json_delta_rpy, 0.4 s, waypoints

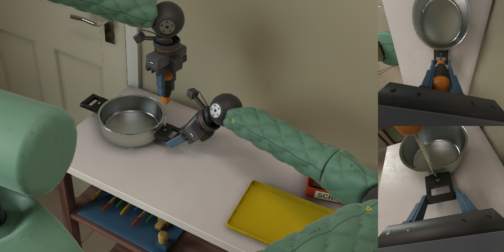R 754 108 47, -2 68 -73, 100 3 0, 66. L 752 150 200, 0 0 -100, 98 -19 0, 28. Base. Camera -202 -455 972, 68 38 -62, 51 -86 4

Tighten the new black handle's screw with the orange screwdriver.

{"right": {"position": {"x": -0.1, "y": 0.1, "z": -0.5}, "rotation": {"roll": 0.4, "pitch": 0.0, "yaw": 0.0}, "grip": 0.51}, "left": {"position": {"x": 0.0, "y": 0.5, "z": -8.3}, "rotation": {"roll": -0.3, "pitch": 0.1, "yaw": 1.7}, "grip": 0.00}}
